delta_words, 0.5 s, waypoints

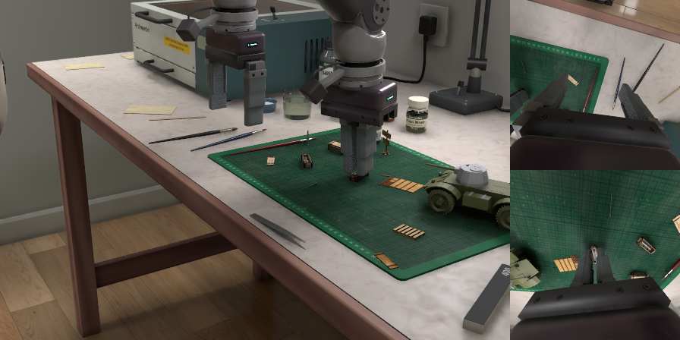R 149 347 906, 6 100 5, -77 1 64, 12. L -30 294 1005, 0 100 0, -55 0 83, 94. Camera 374, 0 37 93, 100 0 0

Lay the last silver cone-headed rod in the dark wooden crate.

R left 2 up 9 near 1 tipaway 0 open 12 L right 0
